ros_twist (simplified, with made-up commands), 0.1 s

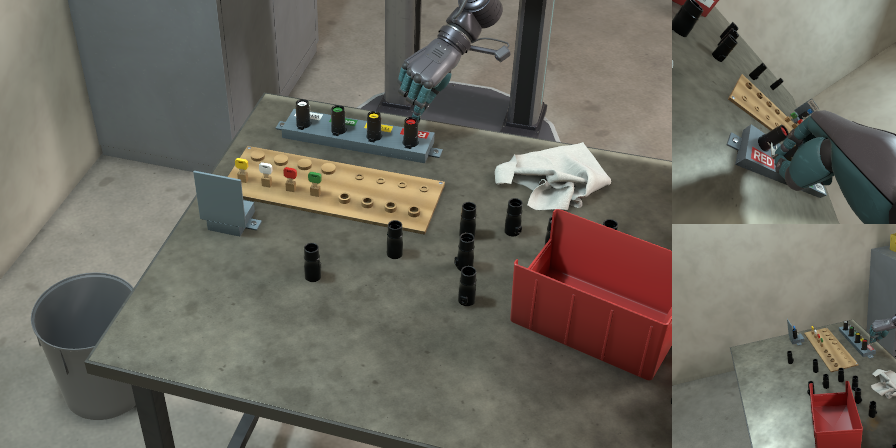R 662 76 48, 22 -30 -93, 91 -29 30, 0, tips 17 47 118, 21 58 122, 5 30 74, -8 31 75, -17 31 66. Base. Camera 2237 465 1192, -71 -25 -66, -31 95 -3

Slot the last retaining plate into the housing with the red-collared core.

twist: {linear: {x: 0.011, y: -0.004, z: -0.004}, angular: {x: 0.02, y: -0.21, z: 0.11}}
gripper: {position: 0.000}
thumb: {thumb_x: 0.000, thumb_y: 0.000, thumb_z: 0.000}
index: {index_x: 0.000, index_y: 0.000, index_z: 0.000}
middle: {middle_x: 0.000, middle_y: 0.000, middle_z: 0.000}
ring: {ring_x: 0.000, ring_y: 0.000, ring_z: 0.000}
little: {little_x: 0.000, little_y: 0.000, little_z: 0.000}
cmd_vel: {linear: {x: 0.000, y: 0.000}, angular: {z: 0.00}}
